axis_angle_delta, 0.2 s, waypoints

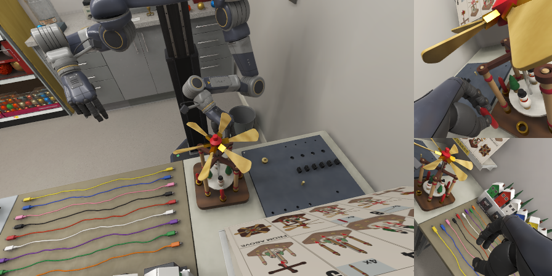R 333 -303 299, 0 0 -100, 94 35 0, 22, tips 15 28 124, 23 65 126, 6 66 125, -10 40 66, -21 39 60. L 400 89 106, 29 2 -96, -65 -73 -21, 5, tips 15 -37 124, 24 -55 126, 6 -58 125, -10 -43 56, -22 -41 51. Base. Camera 883 -16 708, -65 5 -76, 19 98 -9

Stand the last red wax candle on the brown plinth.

right position: 0.1 0.0 0.0; gripper: 2.2; thumb: 0.0 0.0 0.0; middle: 0.0 0.0 0.0; little: 0.0 0.0 0.0
left position: -0.3 -2.0 0.0; rotation: -0.17 0.05 0.98 3.0; gripper: 0.0; thumb: 0.0 -1.2 -0.4; index: -0.1 0.6 -0.2; middle: 0.0 0.6 -0.2; ring: 0.0 0.0 0.0; little: 0.0 0.0 0.0
base: 0.0 0.0 0.0
